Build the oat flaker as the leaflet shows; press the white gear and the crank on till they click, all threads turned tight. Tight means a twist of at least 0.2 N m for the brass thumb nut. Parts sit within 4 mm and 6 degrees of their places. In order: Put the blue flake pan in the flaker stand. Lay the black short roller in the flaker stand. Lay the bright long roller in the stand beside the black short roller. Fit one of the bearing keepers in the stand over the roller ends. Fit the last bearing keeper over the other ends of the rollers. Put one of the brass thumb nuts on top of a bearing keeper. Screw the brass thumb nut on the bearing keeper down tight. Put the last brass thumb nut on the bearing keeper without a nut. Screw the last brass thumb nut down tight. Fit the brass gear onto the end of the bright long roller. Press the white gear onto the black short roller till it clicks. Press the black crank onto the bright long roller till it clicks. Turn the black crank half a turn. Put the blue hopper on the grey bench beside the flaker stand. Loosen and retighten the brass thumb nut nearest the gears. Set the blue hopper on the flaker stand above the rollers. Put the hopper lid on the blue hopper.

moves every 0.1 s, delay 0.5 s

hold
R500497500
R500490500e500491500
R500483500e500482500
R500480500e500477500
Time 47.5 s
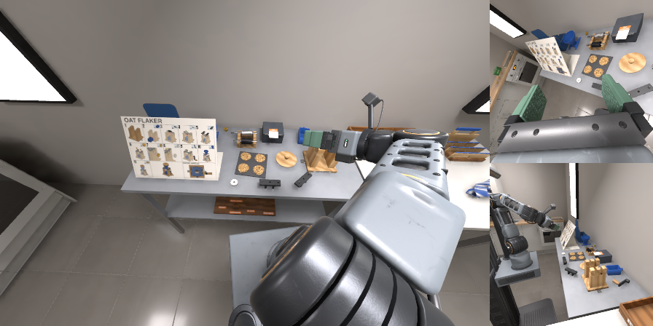C552 R548579335439545565578544544094e516540250 E493552

R500484500e501481500
R500491500e501489500
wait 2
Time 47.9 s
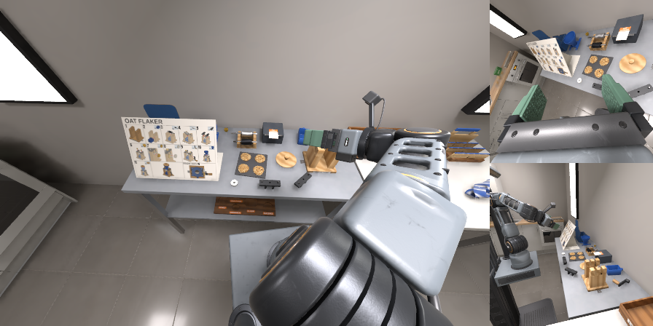C552 R548578335439545565578543544094e516540250 E493552

R509511514503489492489
R519523527507478484500
R526530535508473481500
R525529534508474481500
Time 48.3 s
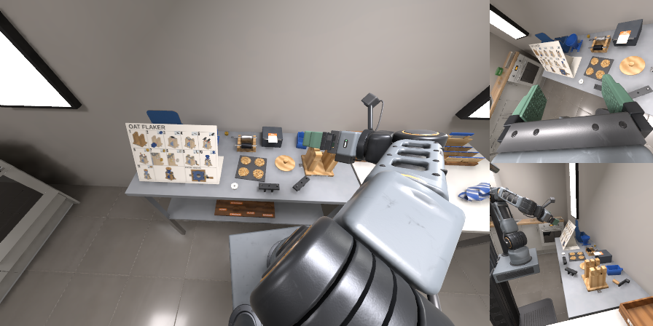C552 R548579335439545565578543544094e516540250 E493552

R522528532508474481500
R524529533508474481500
R525529533508474481500
R525529532508474480500
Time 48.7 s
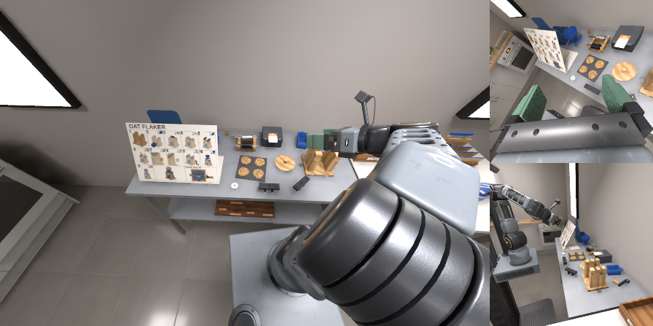C552 R555587344432552552570526566087e531536262 E493552

R525528532508475481500
R526529533508474481500
R526529534508474481500
R526528533509475481500
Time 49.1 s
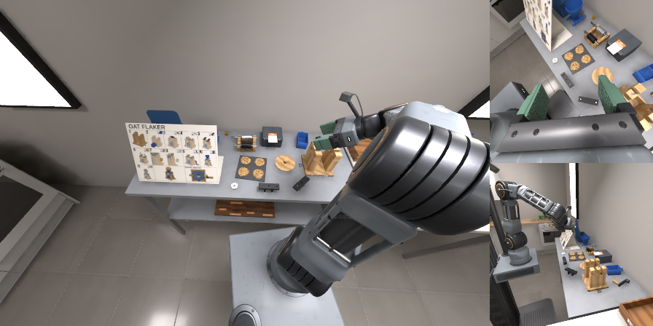C552 R565599359433567532542500591083e549537282 E493552

R526527534509475480500
R527527534508475480500
R526526533508475481500
R524523530507477483500
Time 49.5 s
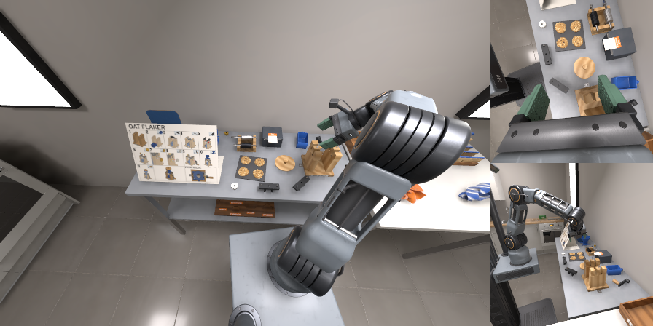C552 R576611373444581516502482598083e559545299 E493552

R518516522506484488500
R510509513504491493500
R505503505502496496500
hold
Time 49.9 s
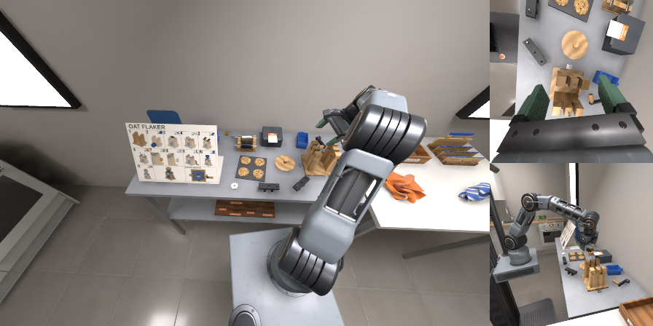C552 R588623387464593509460476588083e564555313 E493552

hold
hold
hold
B501500500
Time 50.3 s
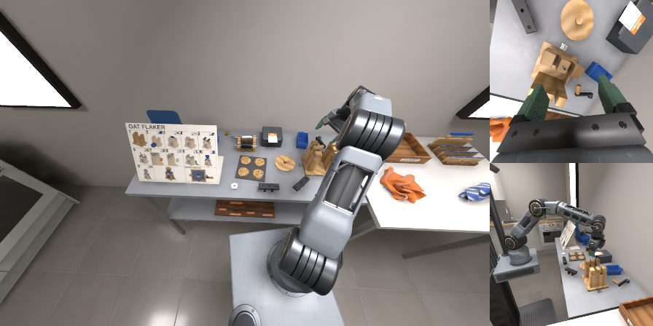C552 R593628394474596509443477579083e566560318 E493552

B509500501
B524500503
B540500505
B550500506
B552500507
B549500507
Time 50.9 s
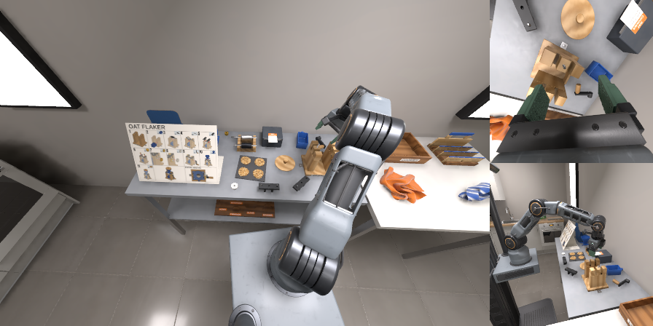C552 R593628394475596509442478579083e566560319 E493552

B539500506
B525500503
hold
hold
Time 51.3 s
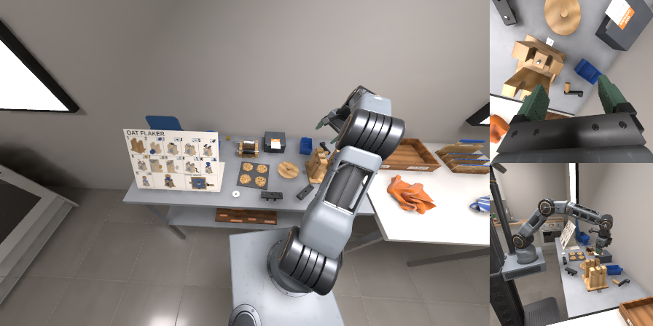C552 R593628394475596509443478579083e565560321 E493552

hold
hold
hold
hold
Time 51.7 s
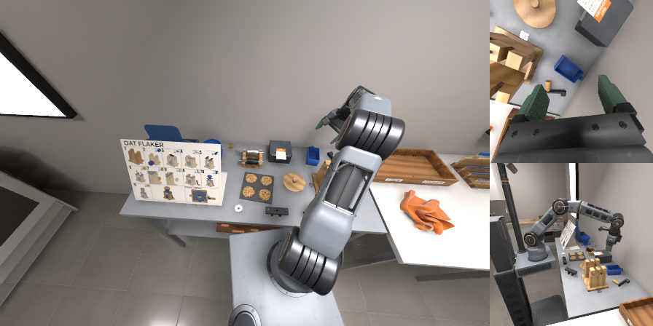C552 R593628394475596509443478579083e566560317 E493552

R503518510500488495500
R506536521500476490500
R507545526500471489500
R507543525500471489500
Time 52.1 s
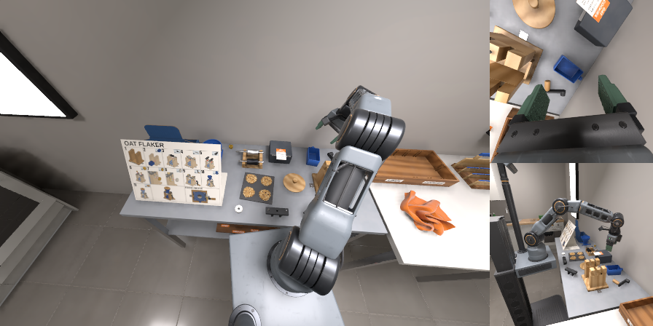C552 R593628394475596509443478579083e566560318 E493552

R507541523500472488500
R506538522500475489500
R505528516500482492500
R502516510501489496500
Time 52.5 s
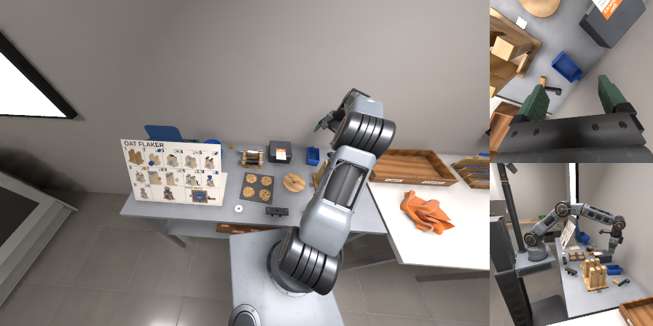C552 R595638399482598504425484564083e567570326 E493552

R501506504501495498500
hold
R500500501
hold
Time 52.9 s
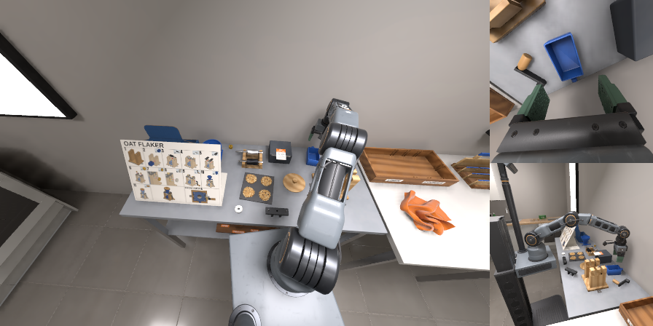C552 R598655409497600499405498530083e567585335 E493552

hold
hold
R502515502
R504530505500499500500
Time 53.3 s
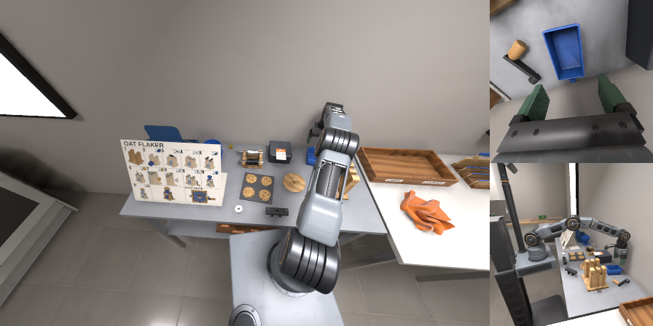C552 R598657411500600500403500524083e566587335 E493552

R504534505
R502527503
R501522500
R500519500
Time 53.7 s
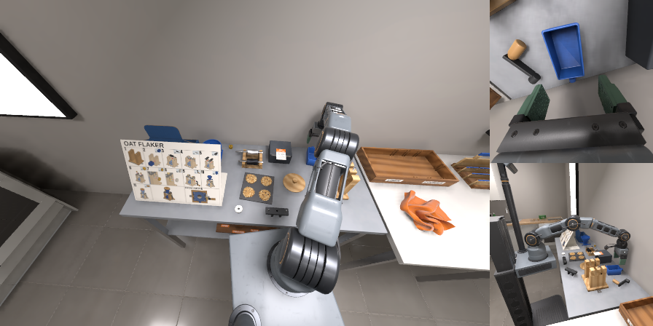C552 R598659412500600500403500524083e567589336 E493552

R500512500
hold
hold
hold
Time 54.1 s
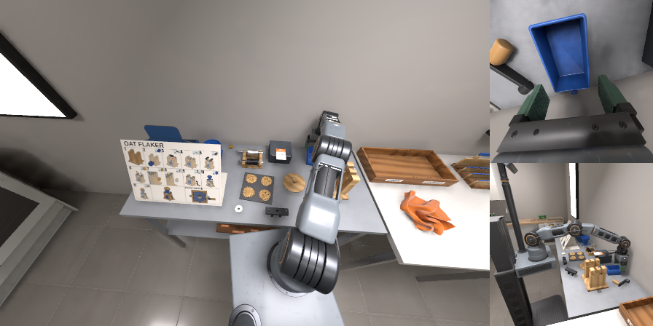C552 R599672413500600500403500523083e568598338 E493552

hold
R500500500500500501460
R500500500500500501460
R500500500500500500460
hold
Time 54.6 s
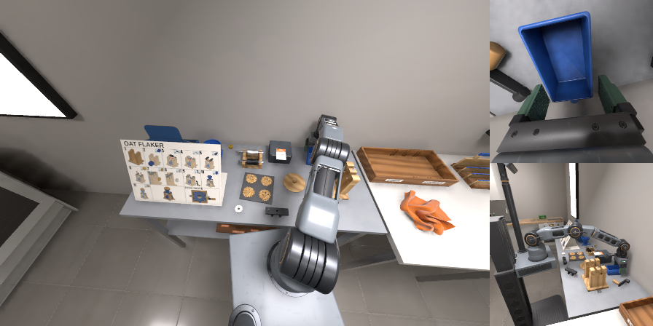C552 R599675413500600500403500523083e568600339 E493552

R499500500500500500460
R500500500500500500460
R500500500500500500460
R500500500500500500490
R500500500500500500490
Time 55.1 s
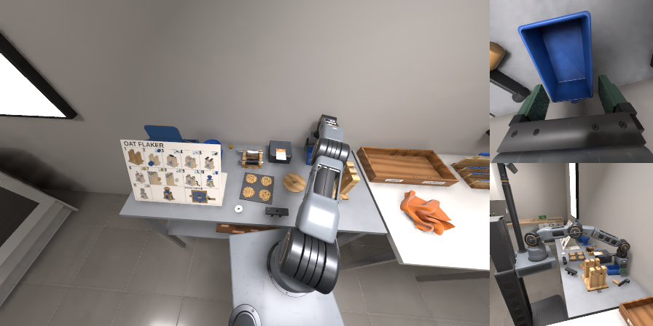C552 R599675413499600500403499523077e568600339 E493552

R500500500500500500490
hold
hold
hold
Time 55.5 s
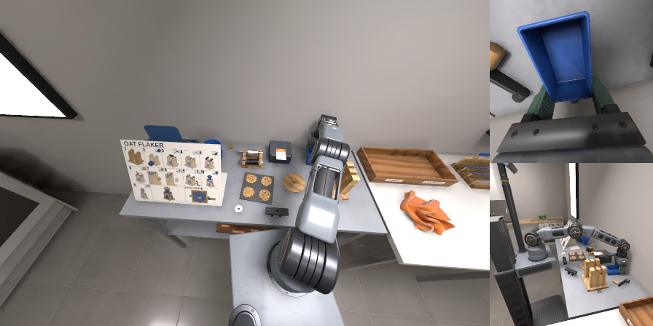C552 R599675413499600500403499523061e568600339 E493552

hold
R500485500
R500469498500502500500
R500458489500509500500
R499457479500516500500
R499454473499521500500
R497453472499523500500
R494453473499523500500
R491454472500523500500
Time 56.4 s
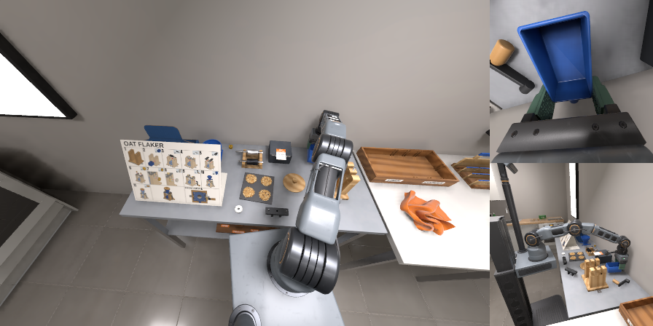C552 R599667412499600500403499526061e568595338 E493552

R491458467500524500500
R492464461499525500500
R496473454499524500500
R500481450499523500500
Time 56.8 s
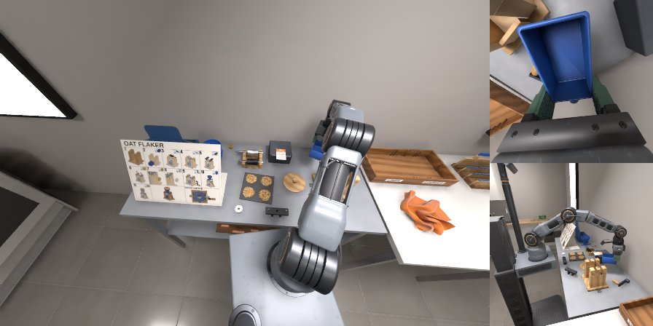C552 R598645399500600500418500558061e565569326 E493552

R504489446499522501500
R508494445500522501500
R509497445500523500500
R510499446499524500500
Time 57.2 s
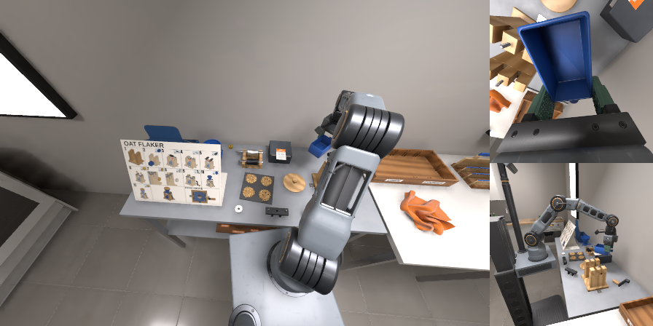C552 R595630383500600501444500583061e559552311 E493552

R509502446499525500500
R509506446499527500500
R506511446499529500500
R504516448499530500500
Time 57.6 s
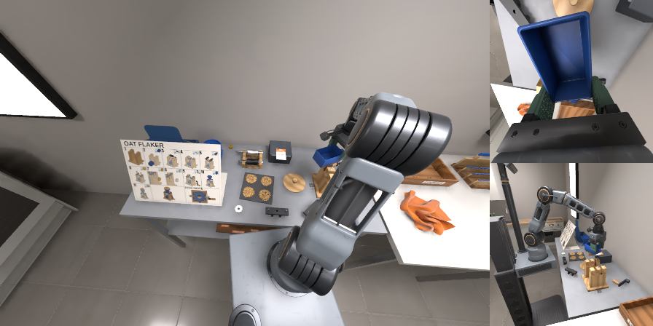C552 R597626360500600501474499596061e555542295 E493552

R501525454499525500500
R499534462500518500500
R498542476500510500500
R497544490
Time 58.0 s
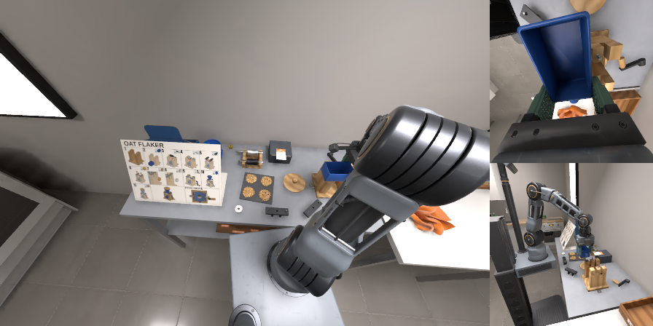C552 R600629337500600500513500599061e551538283 E493552

R498534498499501500500
R499520500
R499508500
R500502500
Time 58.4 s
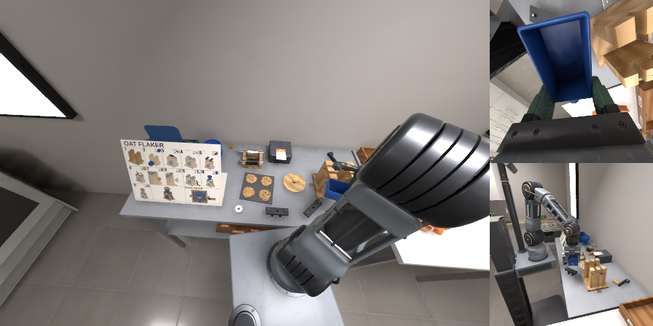C552 R600640321500600500540500592061e550537279 E493552

hold
R500500500
hold
R500500500
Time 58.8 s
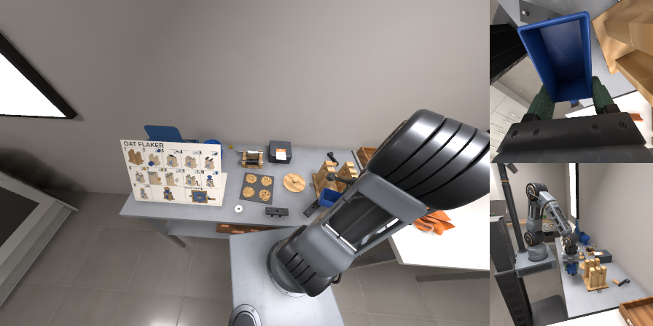C552 R599653320500600499541500591061e557540285 E493552

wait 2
R508500496500514500500
R516501492500529500500
R517506491500535500500
R513511493500535499500
R509516496500534499500
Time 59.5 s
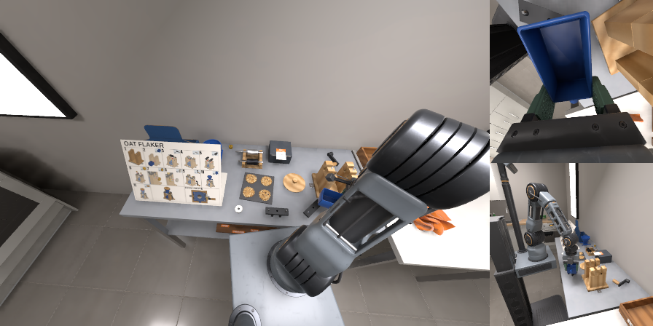C552 R599653320500600500541500591061e558540285 E493552

R506519497500534500500
R504521498500534500500
R504520500500532499500
R503514505500521499500
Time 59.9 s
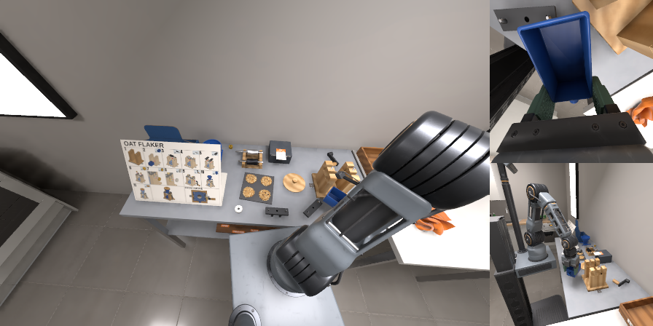C552 R606656317500600500578500563061e562541285 E493552

R502507511500509500500
R501503514
R500502513
R502500510
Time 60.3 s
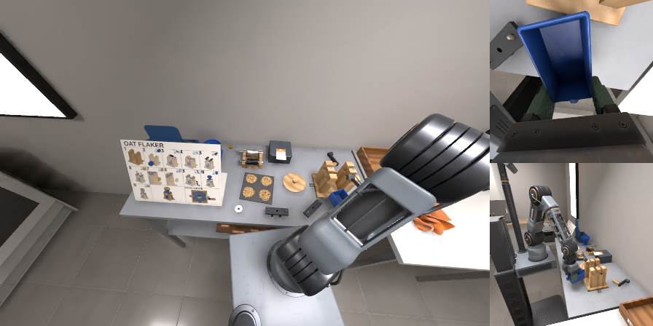C552 R608664316500600499598500518061e569545289 E493552

R502499507
R501500506501500500500
R500500507501502500500
R496500511500507500500
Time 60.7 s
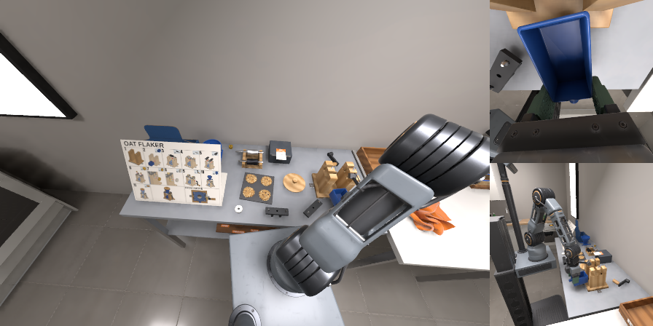C552 R609667321500600499600500510061e571547293 E493552

R493501516500511500500
R494503519501511499500
R496504520502508499500
R498506519503505499500
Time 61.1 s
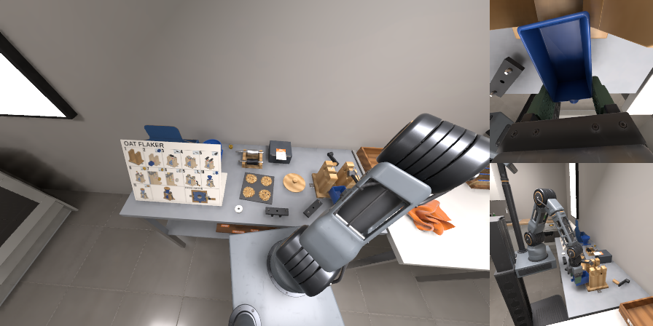C552 R609667324500600500600500510061e571548294 E493552

R499508517502503499500
R500508510501502499500
R500508504501501499500
hold
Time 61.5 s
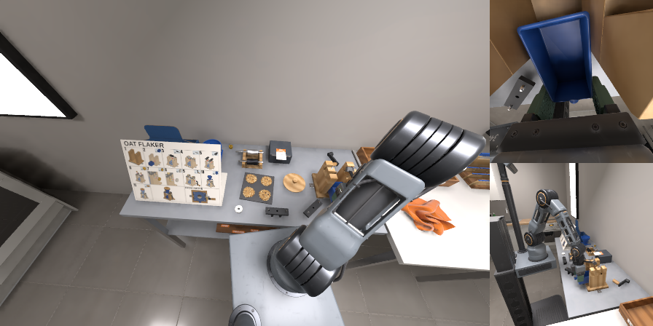C552 R606668331501600501600499496061e571549298 E493552

R499502500
hold
hold
R500501500500499500511
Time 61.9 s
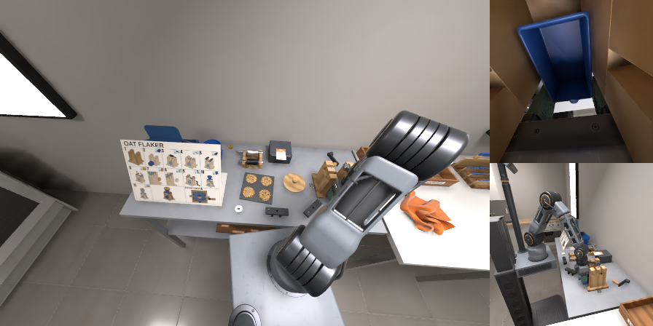C552 R606671336503600503600498492061e572552301 E493552

hold
hold
hold
hold
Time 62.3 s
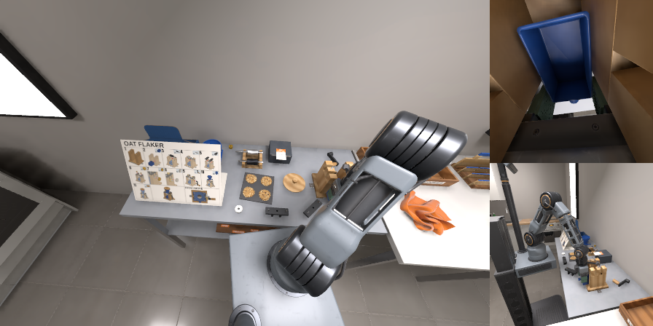C552 R606672337503600503600498492061e572552302 E493552

hold
R500500499
R499500495505500500500
R499500489511500500500
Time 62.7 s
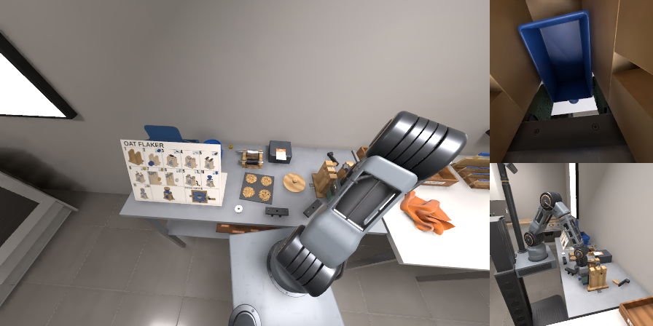C552 R606672337503600503600498493072e572552302 E493552

R500500486514500500500
R500501486513500500500
R500501487512500500500
R500500488512500500500
R500500491509500500500
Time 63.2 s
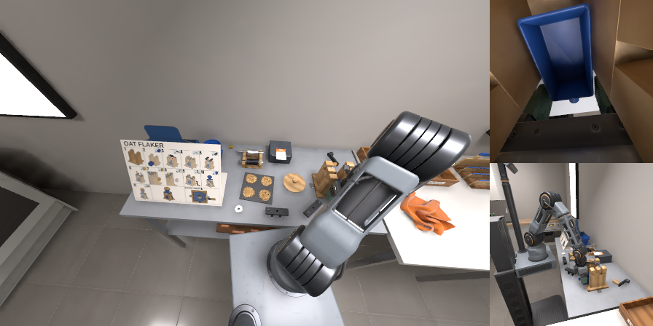C552 R606672334502599511600498493072e572551299 E493552

R500501496505500500500
hold
R500500500
hold
